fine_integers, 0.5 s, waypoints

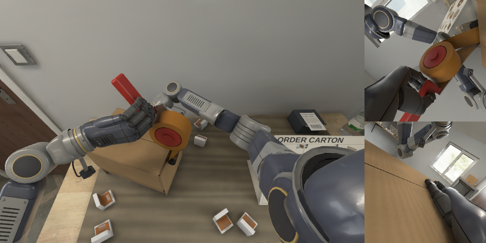R 499 19 186, -12 46 -88, -23 85 47, 30, tips 55 104 74, 27 144 96, 4 154 102, -18 144 98, -40 123 85. L 414 -31 415, 74 -67 -3, 66 74 -13, 13, tips 27 -39 122, 25 -70 127, 5 -62 125, -13 -55 120, -27 -58 109. Base. Head -20 50. Camera 103 -27 716, 60 -22 -77, -34 -94 0
49923,1938,18618,3929,-29606,-7429,2959,5548,10404,7430,2662,14377,9628,445,15350,10177,-1771,14444,9839,-4015,12264,8525,41368,-3136,41493,4915,15680,-6705,1256,2663,-3858,12217,2455,-7026,12658,474,-6200,12509,-1252,-5519,11993,-2710,-5847,10891,0,0,0,-3498,8724

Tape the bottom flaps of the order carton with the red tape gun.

49904,2018,17432,3937,-29656,-7365,3018,5550,10305,7627,2663,14423,9605,432,15296,10211,-1779,14552,9716,-4008,12256,8464,43362,-743,41454,3257,16290,-8220,49,1190,-7215,10252,1929,-3670,11267,493,-5284,12116,-1153,-5221,11894,-2711,-5952,10891,-5,-10,-3,-3518,8722
